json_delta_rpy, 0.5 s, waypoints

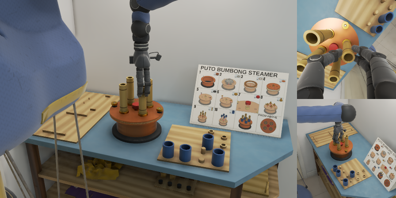R 642 -90 226, -3 -3 -100, -81 -58 4, 23, tips 0 -22 176, 15 24 177, -15 24 178. Base. Camera -397 -613 696, 83 39 -40, 43 -90 0

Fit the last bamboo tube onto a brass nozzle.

{"arm": {"position": {"x": -0.1, "y": 0.0, "z": -0.9}, "grip": 0.21, "thumb": {"thumb_x": 0.0, "thumb_y": -5.3, "thumb_z": 0.3}, "index": {"index_x": 0.0, "index_y": 4.6, "index_z": 0.1}, "middle": {"middle_x": 0.0, "middle_y": 4.6, "middle_z": 0.0}}, "base": {"forward": 0.0, "left": -0.1, "turn_left": 0.0}}
